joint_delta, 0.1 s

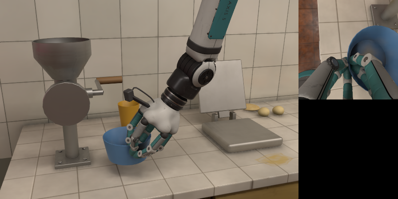R joints 64 33 127 101 25 -12, 373 -401 89, 54 -16 -83, -74 -56 -38, 6, tips 0 -7 147, 13 -2 146, 7 10 146, -9 10 146, -9 -1 147. Torso joints 802. Camera 514 254 428, -25 -92 -29, -96 26 -1

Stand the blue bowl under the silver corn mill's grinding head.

R448529452432506549494t500512493i485503492m491488491r509489492l516503489
